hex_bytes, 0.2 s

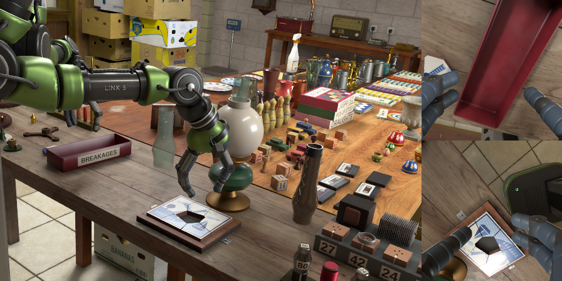R 23 427 872, 0 100 0, -94 0 -34, 45, tips 0 -32 145, 12 30 146, -12 30 147. L -366 482 1365, 1 100 0, 91 -1 -42, 74, tips 0 46 145, 12 -45 147, -12 -45 147. Base. Camera 1380, 3 34 94, 100 -9 0

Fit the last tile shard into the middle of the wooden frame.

800800800800800800A3B8008008008008008008008008007DD5ED82D7FC81444F685800800800800800800800800800800800800
